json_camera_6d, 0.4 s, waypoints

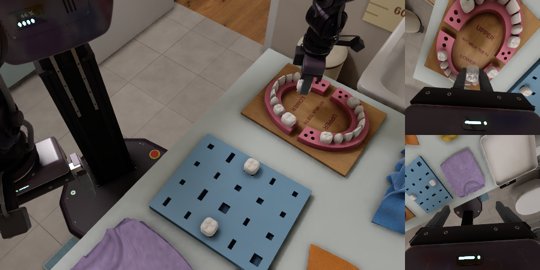R -220 106 536, 2 57 82, -87 41 -27, 110. L 264 -130 966, 1 57 82, -20 81 -56, 29. Base. Camera 831, -1 -57 -82
{"right": {"position": [-0.220, 0.106, 0.536], "rotation": [0.491, 0.710, -0.506, -0.871, 0.412, -0.267], "gripper": 0.110}, "left": {"position": [0.264, -0.130, 0.966], "rotation": [0.980, 0.159, -0.117, -0.197, 0.806, -0.558], "gripper": 0.029}, "base": [0.000, 0.000, 0.000]}

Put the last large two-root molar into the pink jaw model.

{"right": {"position": [-0.220, 0.106, 0.536], "rotation": [0.490, 0.710, -0.505, -0.871, 0.411, -0.267], "gripper": 0.110}, "left": {"position": [0.334, -0.188, 1.007], "rotation": [0.865, 0.406, -0.294, -0.502, 0.716, -0.486], "gripper": 0.000}, "base": [0.000, 0.000, 0.000]}
